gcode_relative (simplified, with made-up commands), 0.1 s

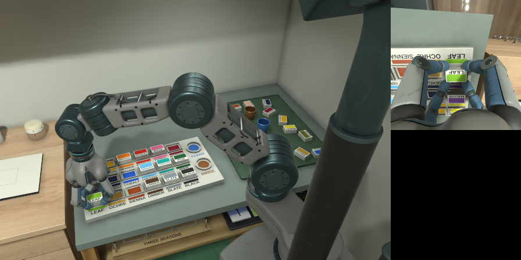R 442 441 41, 0 0 -100, 73 68 0, 43, tips 0 -31 157, 31 0 157, 0 31 157, -31 0 157. Base. Camera -250 427 774, 72 -31 -62, -39 -92 0

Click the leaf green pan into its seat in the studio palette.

G91 G1 X0.0 Y0.0 Z0.0 A0.0 B0.0 C0.0 S46.6
M100 (thumb) 0.0 -2.4 0.1
M100 (index) 2.5 0.0 0.1
M100 (middle) 0.0 2.4 0.0
M100 (ring) -2.2 0.0 0.0
